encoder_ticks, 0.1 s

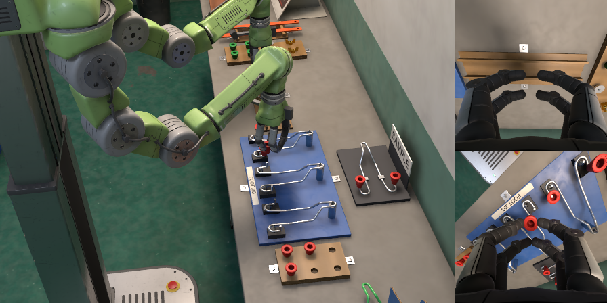R joints -30 8 30 75 118 149 94, 471 27 121, 0 -1 -100, 58 81 -1, 18, tips 18 -17 146, 18 17 146, -18 7 142, -18 -7 142. L joints 29 14 26 69 126 140 6, 498 430 108, 0 0 -100, 1 100 0, 16, tips 19 16 130, 18 -16 131, -18 -16 131, -18 16 131. Torso joints 779. Base. Camera 261 -1222 1179, 5 76 -65, 99 -11 -4
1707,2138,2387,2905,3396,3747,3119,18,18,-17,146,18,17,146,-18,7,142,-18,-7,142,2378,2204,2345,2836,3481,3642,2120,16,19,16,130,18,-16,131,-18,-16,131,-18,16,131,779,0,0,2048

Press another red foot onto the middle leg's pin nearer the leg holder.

1694,2159,2338,2913,3440,3696,3173,4,18,-9,143,18,5,142,-18,5,142,-18,-5,142,2378,2204,2345,2836,3481,3642,2120,16,19,17,130,18,-16,131,-18,-16,131,-18,16,131,779,0,0,2048
